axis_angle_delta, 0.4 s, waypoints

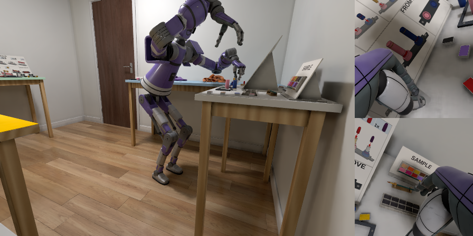R 563 -204 1076, 0 0 -100, 100 0 0, 96, tips 15 -12 123, 21 106 124, 4 106 125, -13 107 122. L 482 224 907, 7 0 -100, -88 47 -6, 1, tips 19 -36 124, 16 -60 125, 7 -45 62, -11 -43 55. Base. Camera 910 -1029 929, -60 76 -26, 78 62 2

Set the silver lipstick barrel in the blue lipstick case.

right position: -0.1 0.0 0.0
left position: -0.1 0.0 -1.9; rotation: -0.06 -1.00 -0.06 0.2; gripper: 0.0; thumb: -0.1 -1.4 -0.5; index: 0.2 1.3 -0.5; middle: 0.0 0.0 0.0; ring: 0.0 0.0 0.0
base: 0.0 0.0 0.0
